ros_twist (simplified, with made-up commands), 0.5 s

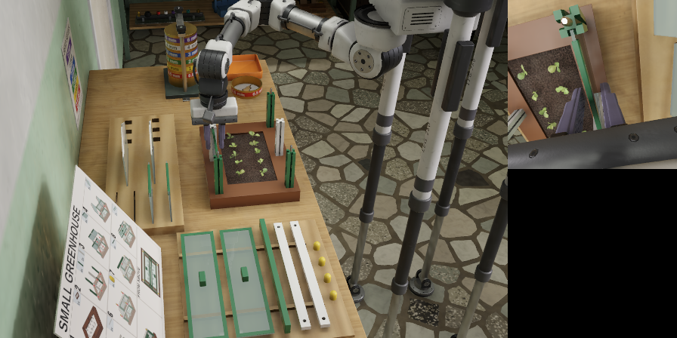R 659 57 129, 1 0 -100, 100 -2 1, 22. Base. Camera 779 1312 1013, -14 -78 -61, -99 17 1

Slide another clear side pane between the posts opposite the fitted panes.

twist: {linear: {x: 0.029, y: 0.015, z: 0.118}, angular: {x: 0.00, y: 0.00, z: 0.00}}
gripper: {position: 0.026}
cmd_vel: {linear: {x: 0.000, y: 0.000}, angular: {z: 0.000}}
